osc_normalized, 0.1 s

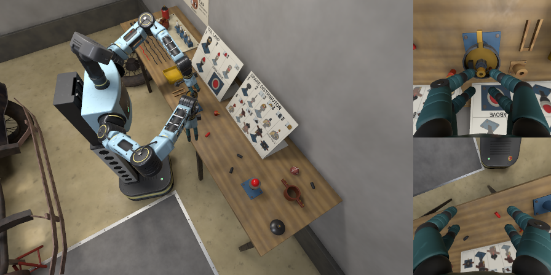R 423 -201 220, 0 0 -100, 0 100 0, 84, tips 19 -50 131, 19 50 131, -19 50 131, -19 -50 131. L 489 118 160, 21 5 -98, -26 96 -1, 23, tips 19 20 131, 19 -20 131, -19 -20 131, -19 20 131. Base. Camera 382 -799 1219, 10 48 -87, 98 -20 0

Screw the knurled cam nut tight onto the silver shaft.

[0.000, 0.000, 0.000, 0.000, 0.000, 0.000, -0.51, 0.000, 0.000, 0.000, 0.000, 0.000, 0.000, 0.000, 0.000, 0.000, 0.000, 0.000, 0.000, -0.015, 0.014, 0.003, -0.018, 0.008, 0.335, 0.58, 0.000, 0.000, 0.000, 0.000, 0.000, 0.000, 0.000, 0.000, 0.000, 0.000, 0.000, 0.000, 0.000, 0.000, 0.000]
